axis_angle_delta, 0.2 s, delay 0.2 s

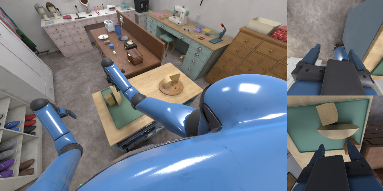R 653 -59 165, 0 0 -100, 98 18 0, 73. L 575 354 91, 0 0 -100, 0 -100 0, 94. Base. Camera 95 -32 772, 51 -26 -82, -45 -89 0

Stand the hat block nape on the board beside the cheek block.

right position: -1.8 7.8 -1.2; rotation: 0.08 -0.08 0.99 2.3
left position: 0.0 0.0 0.0
base: 0.0 0.0 0.0
